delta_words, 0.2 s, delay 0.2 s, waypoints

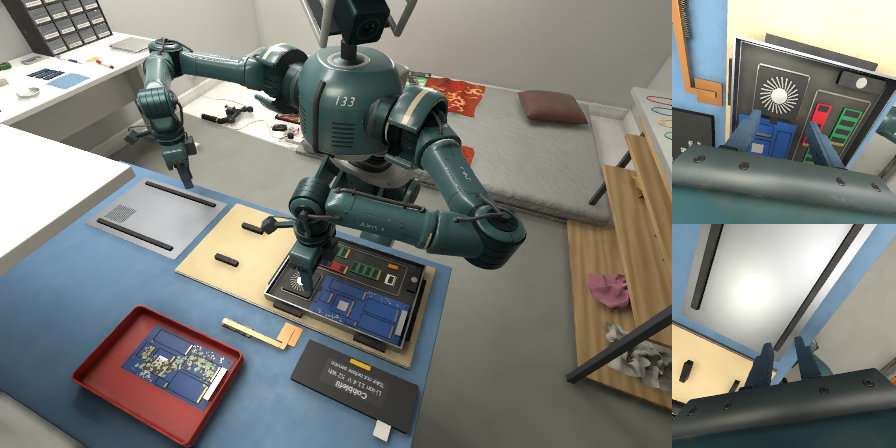R -386 546 671, 0 100 -1, -36 1 93, 30. L -40 580 402, 0 100 -1, 40 1 92, 63. Base. Camera 637, 0 73 69, 100 0 0

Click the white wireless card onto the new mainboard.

R right 0 tipaway 0 L right 90 tipaway 0 close 31 B500500500
